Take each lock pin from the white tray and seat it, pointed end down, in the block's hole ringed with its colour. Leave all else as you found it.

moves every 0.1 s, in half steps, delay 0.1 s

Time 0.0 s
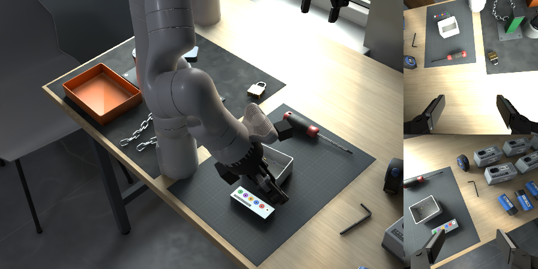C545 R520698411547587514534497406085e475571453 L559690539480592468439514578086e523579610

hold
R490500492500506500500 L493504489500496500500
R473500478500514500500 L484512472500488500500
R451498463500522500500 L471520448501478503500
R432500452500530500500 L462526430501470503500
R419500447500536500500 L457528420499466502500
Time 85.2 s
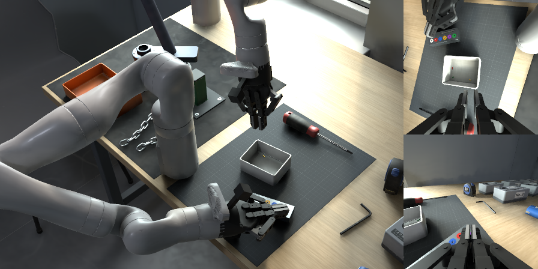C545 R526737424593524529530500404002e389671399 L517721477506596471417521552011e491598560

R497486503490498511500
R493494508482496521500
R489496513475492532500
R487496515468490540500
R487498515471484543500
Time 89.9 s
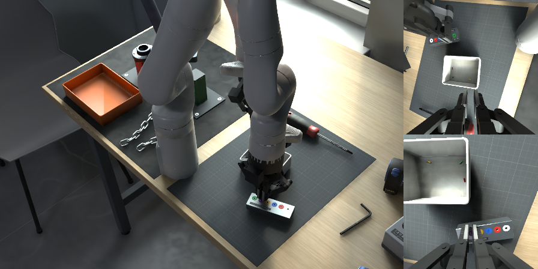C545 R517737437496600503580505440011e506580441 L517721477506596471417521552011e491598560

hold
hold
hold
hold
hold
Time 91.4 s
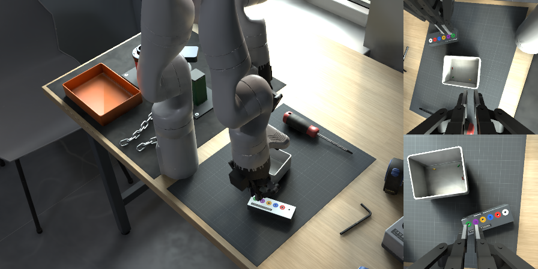C545 R512733434510598517569505428011e483579427 L517721477506596471417521552011e491598560

R488494492515514486500
R486494491515514486500
R485494493516514484500
R485494493515516480500 L501504496504504499500
R484494492514518477500 L502506494506506500500
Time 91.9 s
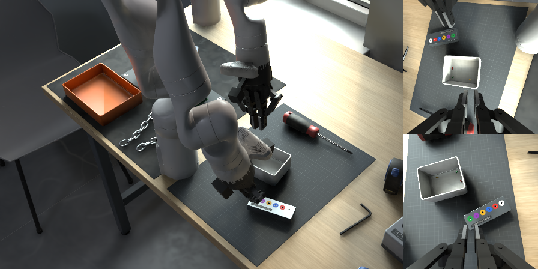C545 R509731432528592528559506420011e462583417 L517721477506596472418520553011e491599560

R484492490512518477500 L502508494508506501500
R484492490512518477500 L504508495508508501500
R484494492512518477500 L502508494506508500500
R482492492512520477500 L503510491509510499500
R477490488511524474500 L503518484516516501500
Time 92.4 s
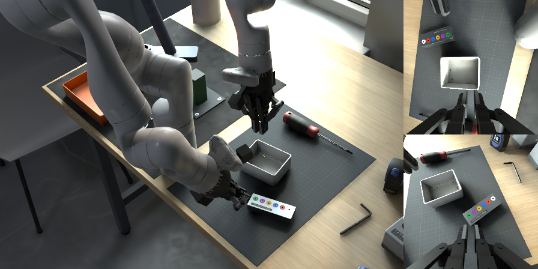C545 R504729430552580530546504411011e432592413 L518724475504598479422516561011e493604555

R473488487508528469500 L507522479523522501500e542562455
R472486489508530469500 L511526480525526502500e552574452
R476488490508526475500 L508522482522522503500e539574454
R482492492508520484500 L507518485518516504500
R491496497505512491500 L503510492510510501500
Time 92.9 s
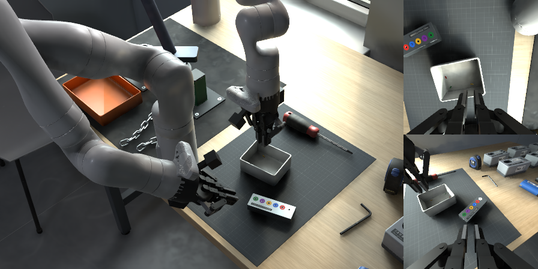C545 R497725426575563520524503403011e402606424 L520729470500600499436501577011e503622543

L503504499
hold
hold
hold
hold
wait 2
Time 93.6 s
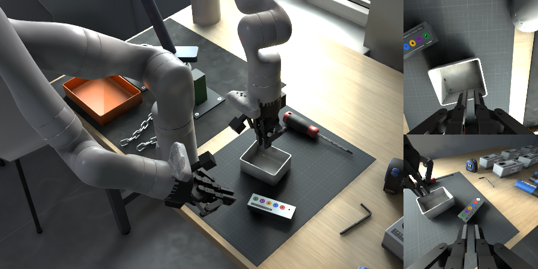C545 R497725426576562519522503403011e401607424 L520730470500600500437500578011e503624542

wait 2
L500504500500486500489
L500512500500474500500
L501532503500482500500
L503548503
L503544503
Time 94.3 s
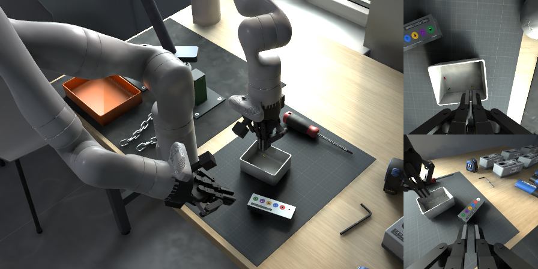C545 R497725426576562519522503403011e401607424 L520734470500600500428500569000e503626541

L501530503
L500514500
L498510499
hold
L495502496
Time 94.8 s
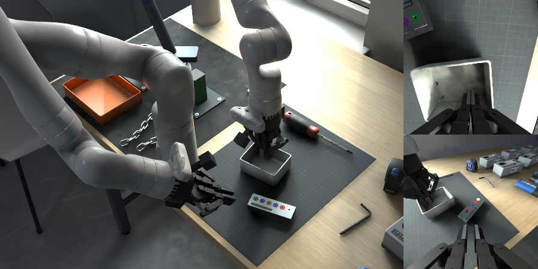C545 R497725426576562519522503403011e401607424 L520740470500600500428500569000e503628540

L493502496
L490502492
L488502492
L487500489
L492492493
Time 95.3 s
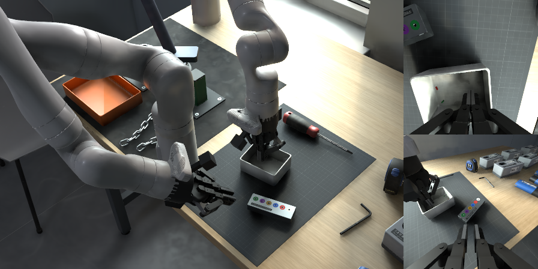C545 R497725426576562519522503403011e401607424 L518740469500600500428500569000e501630539

L498478499
L509444505
L514424509
L513446506
hold
